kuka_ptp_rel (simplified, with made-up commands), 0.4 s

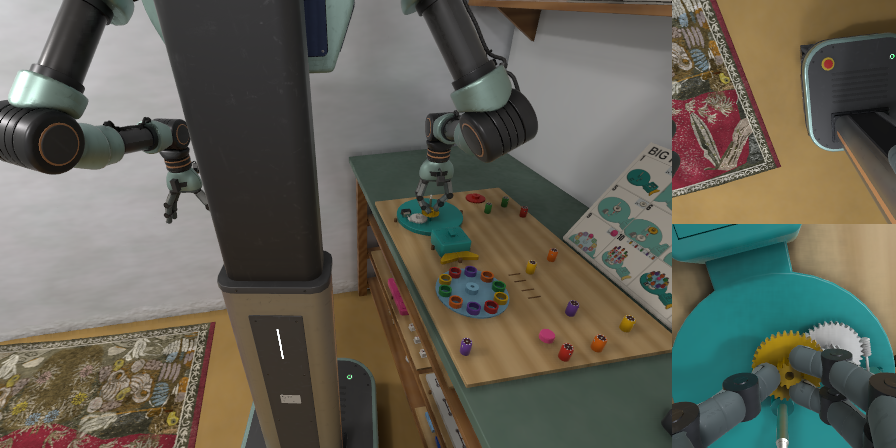R joints -26 29 105 27 -77 -84, 275 -368 73, 0 0 -100, -2 100 0, 5, tips 0 -11 145, 12 11 146, -12 11 146. L joints -48 16 127 11 -77 90, 159 281 110, 0 0 -100, -17 -99 0, 126, tips 0 75 145, 12 -74 147, -12 -74 147. Torso joints 919. Base. Camera -646 -165 608, 84 7 -54, 6 -100 -4

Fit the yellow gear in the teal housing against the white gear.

R: PTP_REL {A1 0.55, A2 -1.35, A3 -2.13, A4 -0.95, A5 1.22, A6 -1.29}
R: GRIP(0.0)
